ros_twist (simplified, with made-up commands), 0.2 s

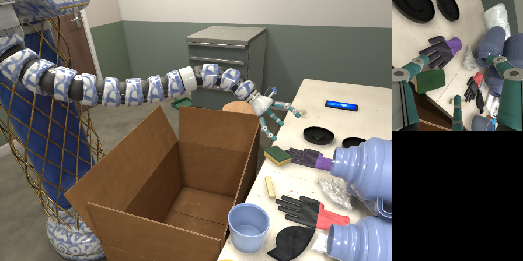R 1013 226 158, 80 -3 -60, 26 -88 40, 121, tips 0 -68 146, 59 34 147, -59 34 147. Camera 1111 -684 680, -40 75 -52, 90 44 -6

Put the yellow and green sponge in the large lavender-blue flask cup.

twist: {linear: {x: -0.003, y: -0.002, z: -0.096}, angular: {x: 0.00, y: 0.00, z: 0.00}}
gripper: {position: 0.121}
thumb: {thumb_x: 0.000, thumb_y: 0.000, thumb_z: 0.000}
index: {index_x: 0.000, index_y: 0.000, index_z: 0.000}
middle: {middle_x: 0.000, middle_y: 0.000, middle_z: 0.000}
